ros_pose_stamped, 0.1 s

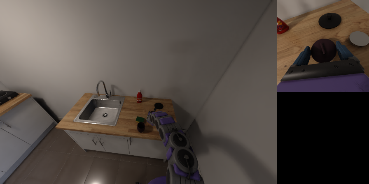R 802 37 49, 79 -16 -59, -20 -98 0, 85. Base. Head 6 39. Camera 62 150 981, 77 8 -63, 10 -99 0
pose: {position: {x: 0.8025, y: 0.0366, z: 0.0488}, orientation: {x: 0.886, y: -0.089, z: 0.452, w: 0.045}}
gripper: {position: 0.0849}
base: {forward: 0.0000, left: 0.0000, turn_left: 0.000}
head: {pan: 0.101, tilt: 0.680}

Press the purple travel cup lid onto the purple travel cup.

pose: {position: {x: 0.7910, y: 0.0433, z: 0.0951}, orientation: {x: 0.888, y: -0.089, z: 0.449, w: 0.047}}
gripper: {position: 0.0730}
base: {forward: -0.0002, left: 0.0000, turn_left: 0.000}
